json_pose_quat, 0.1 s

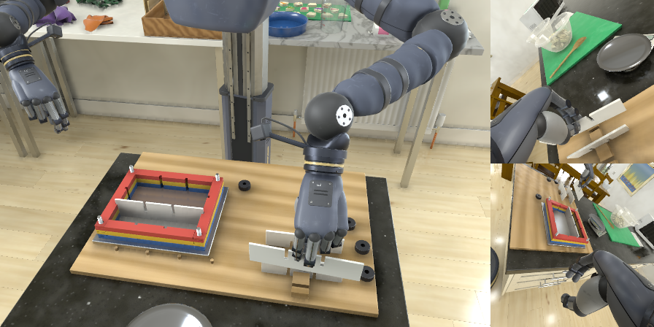R 441 -247 145, 0 1 -100, 42 91 1, 28, tips 14 25 124, 24 68 126, 7 68 125, -10 40 66, -22 39 59. L 576 380 120, 0 0 -100, -98 -21 0, 0, tips 15 -39 124, 25 -52 126, 6 -54 125, -10 -41 57, -22 -41 51. Base. Camera 994 454 635, -72 -30 -62, -37 93 -2
{"right": {"position": [0.441, -0.247, 0.145], "rotation": [0.000, 0.216, 0.976, 0.003], "gripper": 0.028, "thumb": [0.014, 0.025, 0.124], "index": [0.024, 0.068, 0.126], "middle": [0.007, 0.068, 0.125], "ring": [-0.010, 0.040, 0.066], "little": [-0.022, 0.039, 0.059]}, "left": {"position": [0.576, 0.380, 0.120], "rotation": [0.001, 0.779, -0.628, 0.002], "gripper": 0.000, "thumb": [0.015, -0.039, 0.124], "index": [0.025, -0.052, 0.126], "middle": [0.006, -0.054, 0.125], "ring": [-0.010, -0.041, 0.057], "little": [-0.022, -0.041, 0.051]}, "base": [0.000, 0.000, 0.000]}

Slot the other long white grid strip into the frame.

{"right": {"thumb": [0.015, 0.024, 0.124], "little": [-0.021, 0.039, 0.059]}, "left": {"position": [0.576, 0.379, 0.120], "thumb": [0.018, -0.059, 0.115], "index": [0.021, -0.041, 0.121], "middle": [0.005, -0.045, 0.120], "ring": [-0.010, -0.041, 0.056], "little": [-0.020, -0.039, 0.055]}}
